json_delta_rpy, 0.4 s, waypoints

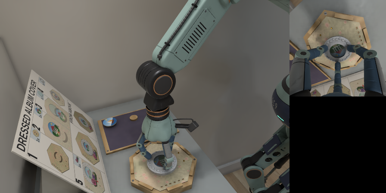R 510 267 52, 0 0 -100, 60 80 0, 58, tips 0 -38 146, 32 18 147, -32 18 146. Base. Camera 481 736 539, 11 -85 -51, -99 -7 -9

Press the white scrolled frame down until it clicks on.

{"arm": {"position": {"x": -0.1, "y": 0.0, "z": -10.7}, "rotation": {"roll": -0.5, "pitch": -0.1, "yaw": 0.0}, "grip": 0.42, "thumb": {"thumb_x": 0.0, "thumb_y": -0.5, "thumb_z": 0.1}, "index": {"index_x": 1.5, "index_y": 1.2, "index_z": -0.6}, "middle": {"middle_x": -1.2, "middle_y": 0.3, "middle_z": -0.1}}, "base": {"forward": -0.6, "left": 0.0, "turn_left": 0.0}}
